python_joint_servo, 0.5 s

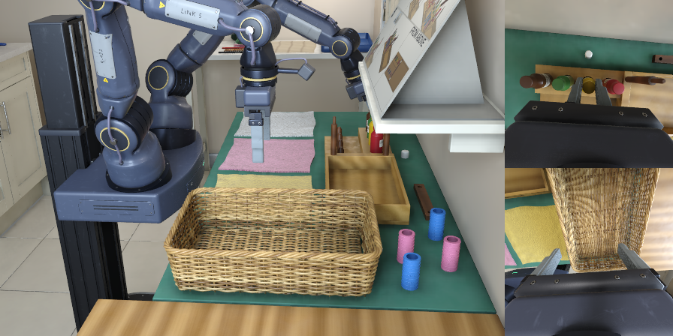R joints 6 7 -10 91 -19 77 -12, 400 -384 230, 0 0 -100, 0 -100 0, 110. L joints -17 46 -10 73 -25 42 23, 660 135 122, 42 0 -91, 1 -100 0, 23. Torso joints 480. Base. Camera 523 -1398 611, -13 91 -39, 99 12 -4
right.servo_j([0.100, 0.122, -0.171, 1.595, -0.325, 1.343, -0.208])
right.gripper.move(0.110)
left.servo_j([-0.296, 0.804, -0.169, 1.279, -0.428, 0.732, 0.404])
left.gripper.move(0.023)
torso.move(0.480)
base.move(0.000, 0.000, 0.000)

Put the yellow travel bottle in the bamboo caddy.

left.servo_j([-0.291, 0.817, -0.171, 1.289, -0.429, 0.705, 0.410])
left.gripper.move(0.018)
